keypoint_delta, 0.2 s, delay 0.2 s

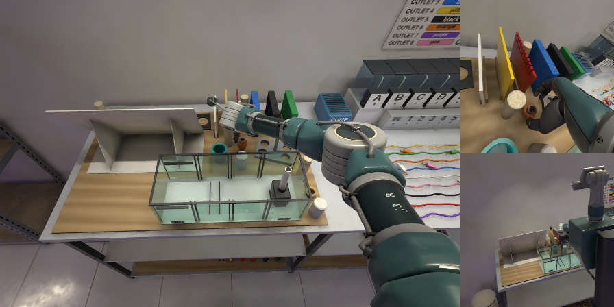R 44 626 578, -12 99 9, 65 0 76, 50, tips 15 15 124, 24 79 125, 6 79 125, -10 41 67, -21 39 60. Base. Head 0 52. Camera 707, 0 79 62, 100 0 0

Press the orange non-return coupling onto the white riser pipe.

R500504500504501504498500497t500500500i500500500r500500499l500500500 B500500500
